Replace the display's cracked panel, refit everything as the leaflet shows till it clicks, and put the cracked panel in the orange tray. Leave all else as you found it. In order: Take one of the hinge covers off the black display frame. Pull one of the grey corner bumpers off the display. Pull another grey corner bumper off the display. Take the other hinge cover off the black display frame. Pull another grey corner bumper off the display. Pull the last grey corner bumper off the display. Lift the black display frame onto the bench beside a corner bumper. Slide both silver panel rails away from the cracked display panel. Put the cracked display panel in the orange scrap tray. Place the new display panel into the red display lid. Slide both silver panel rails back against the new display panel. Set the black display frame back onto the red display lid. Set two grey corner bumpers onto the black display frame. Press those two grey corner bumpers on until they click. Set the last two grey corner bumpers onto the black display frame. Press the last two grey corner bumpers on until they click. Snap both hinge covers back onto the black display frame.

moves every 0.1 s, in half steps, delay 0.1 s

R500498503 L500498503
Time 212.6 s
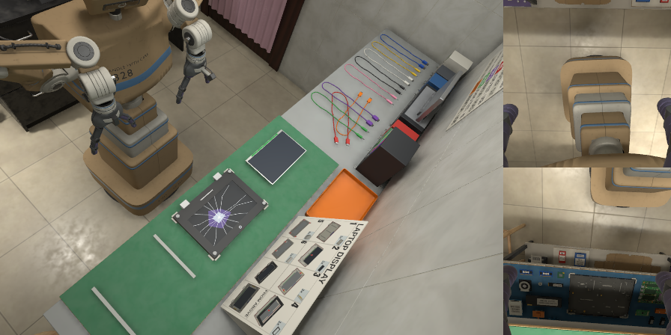C559 R434711385500600500562500578126t500426646i500574647e379637379 L490708443500600500438500422126t500575646i500426647e492635501

R500494503 L500494503
R498484504e509500486 L498486504e499490499
R498472504e512496478 L498474504e499476499
R500462503e515484478 L498462504e499464499
R500454503e512472489 L498454504e496460498
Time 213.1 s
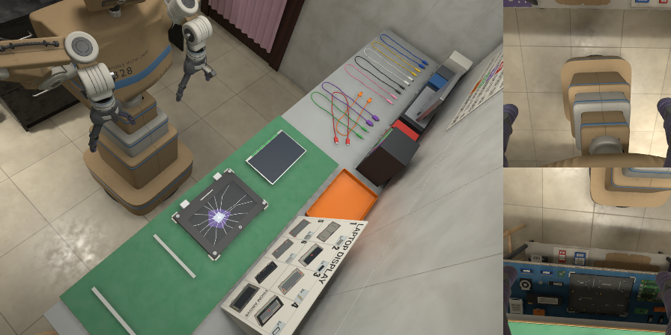C559 R434707385500600500562500578126t500426646i500574647e379637377 L490704443500600500438500422126t500575646i500426647e491632501

R498444504e508460500 L500444503e489456499
R498446504e504456504 L500446503e487458498
R500452503e504458504 L500454503e493460498
R500458503e504460502 L500460503e497462497
R501458504e504460502 L500458503e499462499
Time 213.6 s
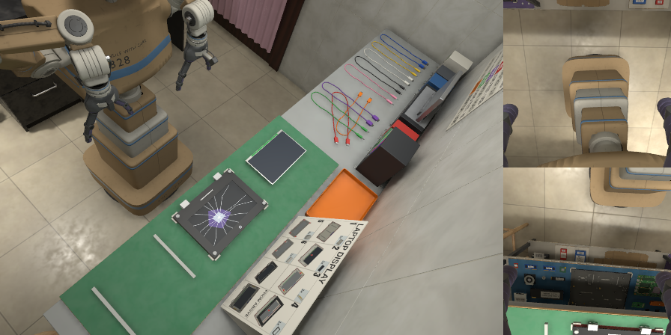C559 R434694385500600500562500578126t500426646i500574647e381626377 L490690443500600500438500422126t500575646i500426647e489620501

R501456504e503458503 L498456504e497460500
R500458503e503460500 L498458504e499460499
R498458504e501460499 L501458504e500460497
R500454503e501458501 L500456503e497460497
R500456503e503458503 L500456503e496460498
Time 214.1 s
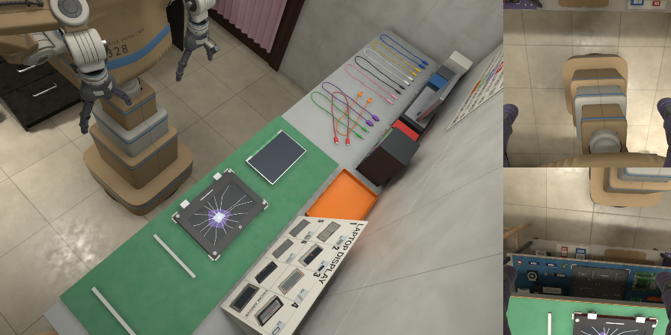C559 R434682385500600500562500578126t500426646i500574647e381615377 L490679443500600500438500422126t500575646i500426647e489609501

R498458504e503460500 L498458504e497462497
R498458504e503460500 L498458504e499460499
R500456503e503460500 L500458503e499460499
R500458503e503462500 L500460503e499462499
R500460503e504462499 L500462503e502462496
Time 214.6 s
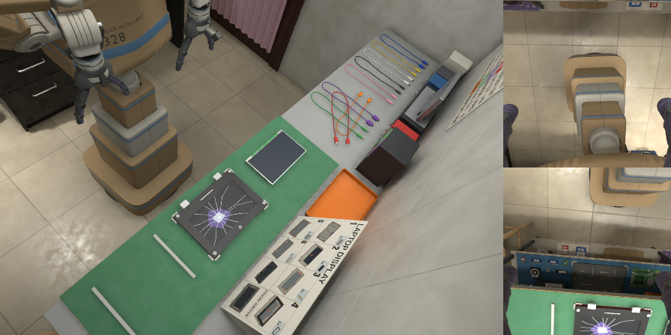C559 R434671385500600500562500578126t500426646i500574647e381603377 L490668443500600500438500422126t500575646i500426647e488598502

R498472504e503468494 L500472506e507468496
R500484503e504480496 L500482506e506480497
L500492503
L500498503
hold
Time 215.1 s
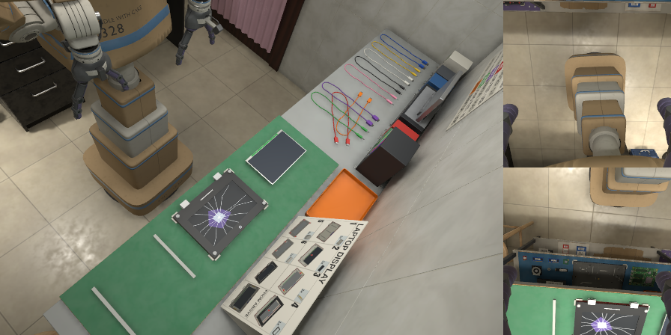C559 R434667385500600500562500578126t500426646i500574647e381597377 L490663443500600500438500422126t500575646i500426647e489591501

hold
hold
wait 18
R505506509t500512500i500488500 L500506506500486500500t500488500i500512500
R509514513e511500501 L501516507500472500500
R513520515t500511499i500489499e511496506 L504524507500464500500t500489500i500511500
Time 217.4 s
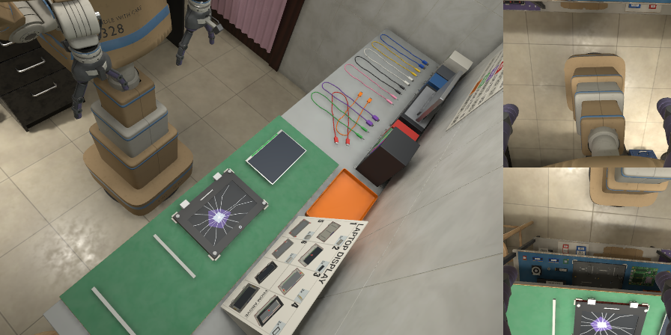C559 R434667385500600500562500578126t500428647i500571647e381597377 L490664443500600500441500419126t500572646i500429647e489591501

R515524516t500507499i500490499e512494508 L504526507500458500500t500493499i500510499
R516526518t500506500i500489500e517496506 L504528507500454500500t500494500i500511500e521514497
R516526518t500506500i500488500e520502501 L502530509499452499500t500495500i500511500e520512498
R518530519t500506500i500488499 L502534509499446499500t500494500i500512500e526520496
R519534521t500507500i500488495 L502536509500444500500t500493500i500512496e531526493
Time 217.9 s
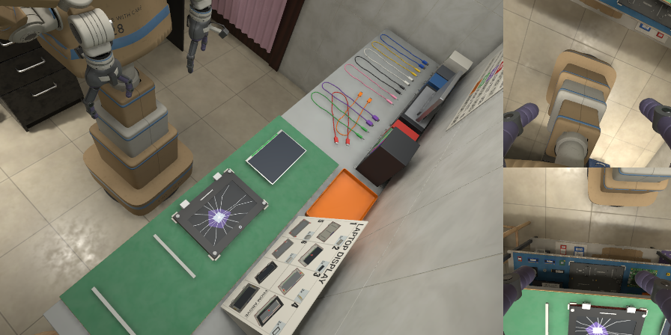C559 R439675389499600500562500578092t500443646i500552647e385596378 L491672444500600500477500403093t500557646i500447647e496595501

R520534522t500507500i500488489 L505538509500442500500t500492500i500512492e531528493
R522536524t500508500i500487485 L505540509500438500500t500492500i500513485e526524496
R523538522t500508497i500489489 L505540509500434500500t500492497i500511487e521520497
R523536522t500508493i500496494e541524492 L504538510500436500500t500492494i500503493e523524495
R523538522t500508490i500498498 L504542510500434500500t500492491i500503497e529532493
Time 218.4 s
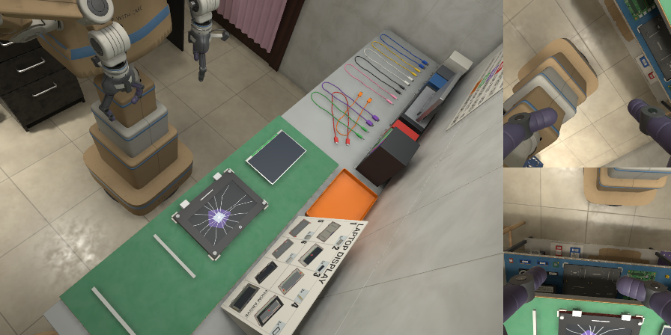C559 R445685394499600500562500578060t500455645i500531632e394599377 L493683446500600501534501406061t500545646i500468633e503601499

R523540522t500512487 L505544509500432500500t500489488e529536493
R523540522t500512496i500492498 L505542509499432499500t500489494i500503498
R523540525t500499502i500499500 L504542510499432499500t500491499i500513495
R523540525t500498499 L504544510500430500500t500503501i500501500
R523540522499500499500t500499495 L505544509500430500500t500502495i500498501e514524495
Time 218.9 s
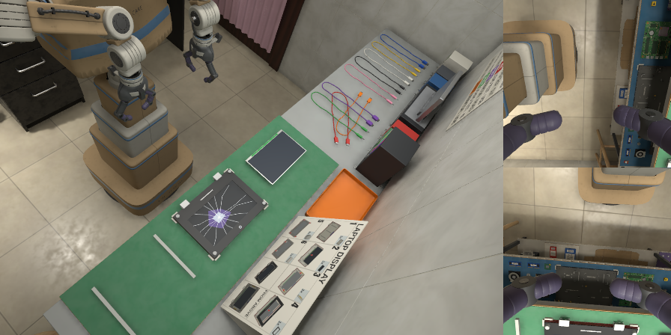C559 R451697400499600500562500578040t500469635i500526630e406606377 L494695447500600500583500444040t500530634i500473629e510610498

R523540522t500503494 L505542509500432500500t500501495e511518498
R522538524t500502498i500499499 L502540509497434500500t500498497i500498501
R522536521t500506499i500489496 L502540509497436500500t500495500i500509497
R522536521t500502500i500501501 L505538509500438500500t500499500i500499501
R520536519i500503501 L504536507500440500500
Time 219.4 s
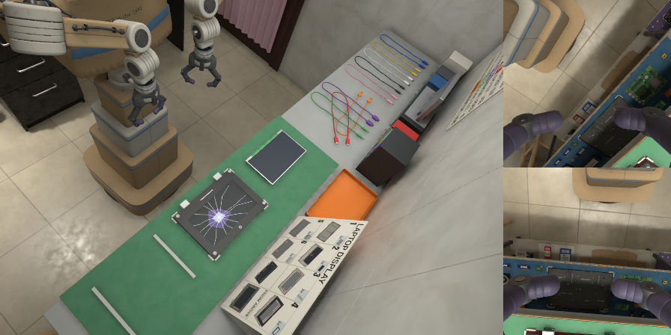C559 R458708405499600500562501578040t500470631i500526629e417613380 L496707449500600499600500504040t500530631i500473630e515618497

R519534518i500506502 L504536507500442500500t500501499
R516530518 L503534506500444500500
R516528518 L503530506499450499500i500499500
R515526516 L501528507499454499500
R513526515 L501526507500456500500e506522497
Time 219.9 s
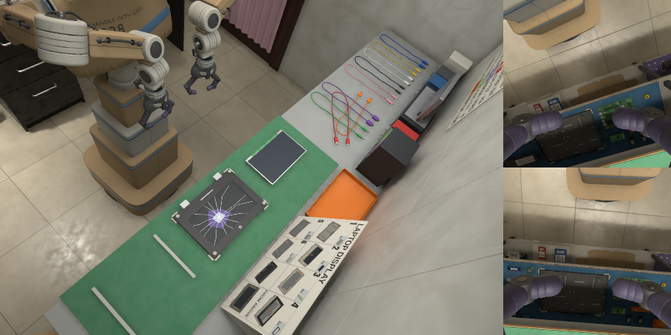C559 R464718410499600500562501578041t500471630i500529630e425620383 L497718450500600500584500555041t500529630i500471631e519627495

R512522513 L501522504500462500500e503514497
R509518510 L501520504500468500500e503516497
R504508507 L500510503500482500500e504514499
hold
hold
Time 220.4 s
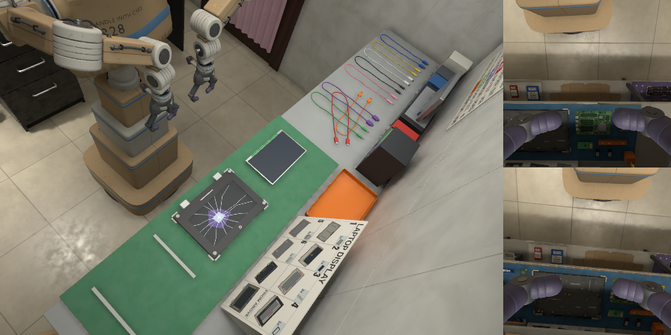C559 R467724412500600500562501578041t500471630i500529630e430624385 L498724451500600500562500578042t500530630i500471631e520632495

hold
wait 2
R499496501 L497496503
R499494501 L496494504
hold
hold
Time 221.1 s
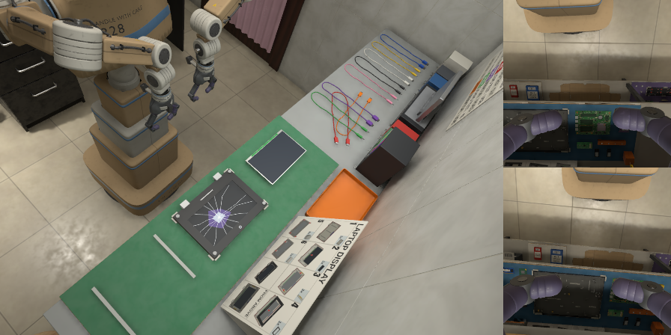C559 R467723412500600500562500578041t500471630i500529630e430624385 L498723452500600500562500578042t500530630i500471631e520632495

hold
B501499500
B505498499
R497498500 B511495499
B516492498
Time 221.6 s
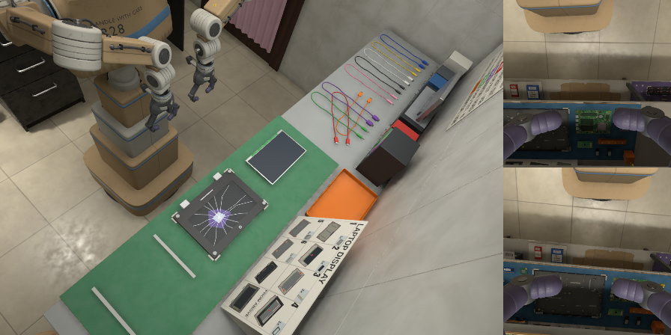C559 R467723411500600500563500578041t500471630i500529630e430624384 L498723450500600500562500578042t500530630i500471631e521632494

B521489497
B526487497
B531485496
B535483495
B538482495
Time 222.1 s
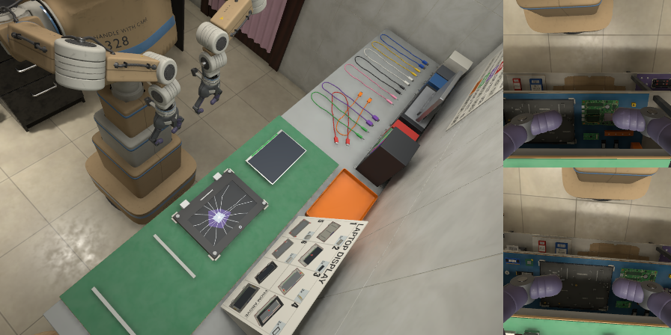C559 R473723396500600500564500577041t500471630i500529630e435624372 L504723435500600500563500577042t500530630i500471631e526632480

B541481495
B541480495
B542479495
B543479495
B542480495
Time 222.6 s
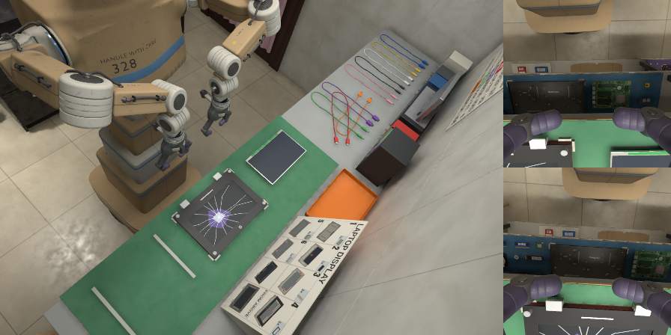C559 R482723373500600500565500576041t500471630i500529630e443624349 L514723411500600500565500576042t500530630i500471631e537632456

B540481495
B538481495
B535483495
B531485496
B526487497
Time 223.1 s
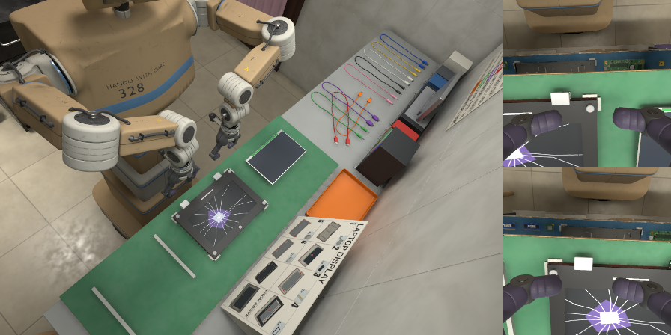C559 R490723351500600500566500575041t500471630i500529630e451624327 L523723388500600500566500575042t500530630i500471631e546632433

R497496506 B522489497
B517492498
B511495499
B505497499
hold
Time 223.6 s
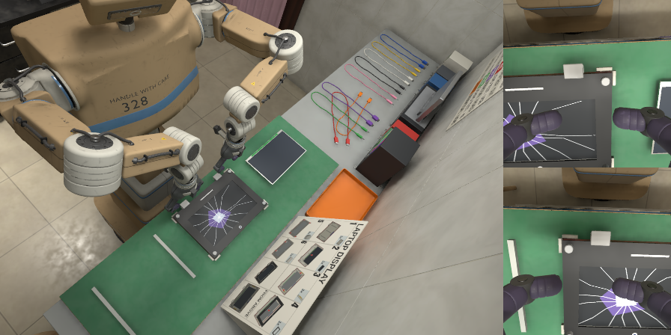C559 R493723341500600500567500574041t500471630i500529630e454624316 L526723378500600500567500574042t500530630i500471631e551632421

hold
hold
hold
hold
hold
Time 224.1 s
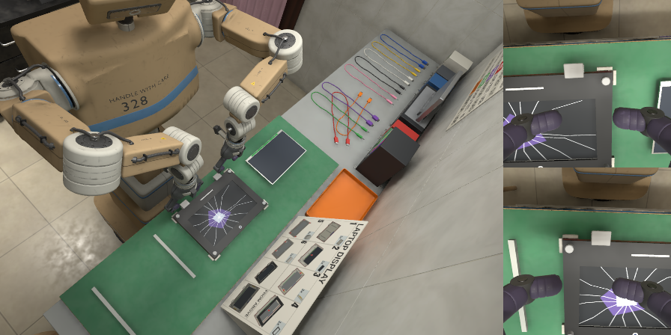C559 R493723341500600500567500574041t500471630i500529630e454624316 L526723378500600500567500574042t500530630i500471631e551632420

hold
R510516508t500506500i500495500 L491516502
R523536514 L483538502
R537554520i500495500 L474558502
R543564523t500501499i500497499 L470568500
R539568522t500506497i500490496 L473570503
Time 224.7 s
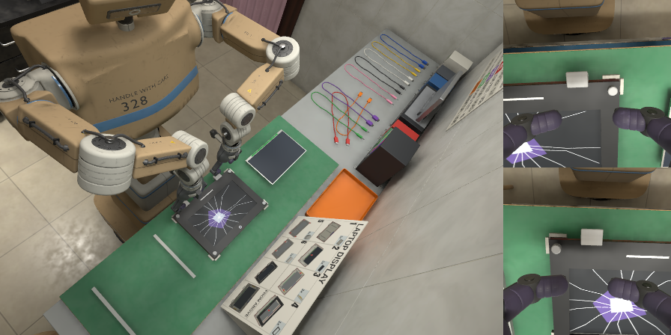C559 R498731343499600500567501574031t500476630i500524630e460630319 L523731378500600500567500574042t500530630i500471631e550637417

R526564517500498497500t500500499i500496499 L480560502
R512550510t500505498i500489496 L489544502
R503538503t500497502i500505503 L496532501
R500526500 L499522501
R497518500i500507503 L499516501
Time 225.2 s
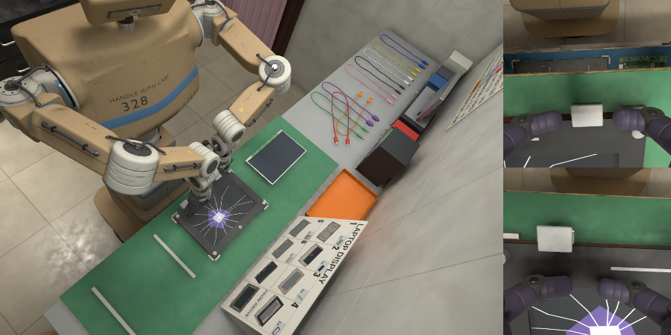C559 R504747347500600500566500575019t500480628i500516628e466643325 L519747378500600500567500574042t500530630i500471631e548649413

R499510501i500504501 L499508501
Ri500505502
Rt500497503i500505503
Ri500506504
Rt500496504
Ri500507504
Rt500496505i500508505
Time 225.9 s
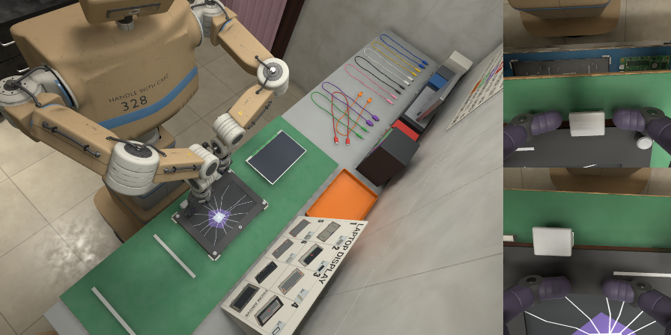C559 R504748346500600500566500575025t500478628i500520628e466645326 L519749378500600500567500574042t500530630i500471631e547651413

Ri500508505
Rt500495505i500509505
Rt500495505i500509505
Ri500509505
Rt500494505
Rt500494505i500509505 Lt500494500i500505499
Ri500509506
Ri500509506 Li500505500
Ri500510506 Lt500498500i500505500
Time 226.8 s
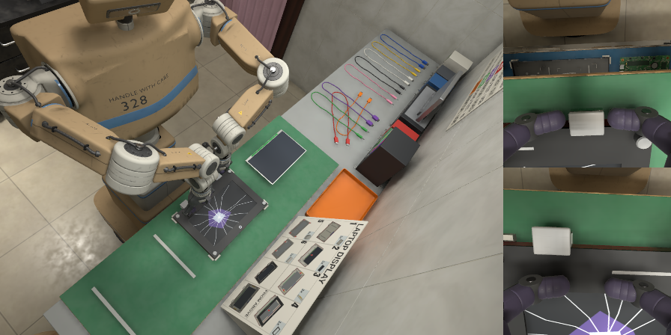C559 R505748347500600500566500575028t500477629i500522630e466644326 L519749378500600500567500574033t500524630i500475630e547651413

Rt500494505 Lt500498500i500505500
Lt500503500i500505500
Rt500493505 Lt500502500i500501500
Lt500499499i500505498
Rt500493505 Lt500492497i500511494
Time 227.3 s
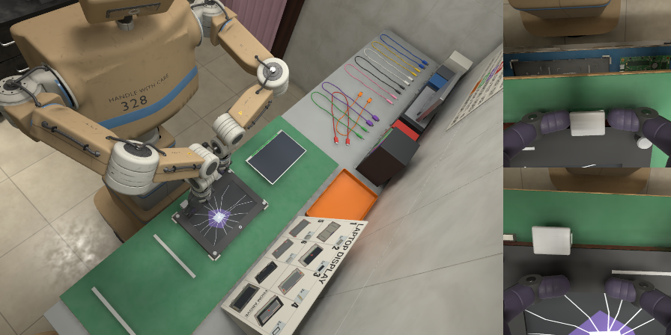C559 R505748347500600500566500575029t500477630i500522630e466644326 L519749378500600500567500574030t500525630i500479631e547651413

R494512500i500510505 Lt500488495i500518491
Rt500493505 Lt500491496
Lt500490496i500518491
Ri500510505 L501492501
L501484501
Rt500492505 L501470504e504474502
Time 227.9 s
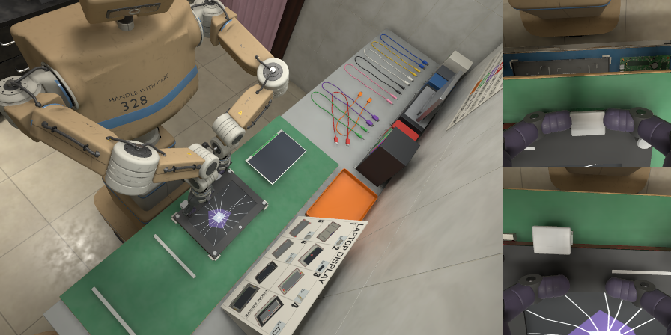C559 R505748347500600500566500575029t500477630i500523630e466644326 L519749378500600500567500574023t500521629i500481630e547651413

L503452506
L514456525
L534476553
L550490573500498500500
R496512501t500492505i500510506 L556496579
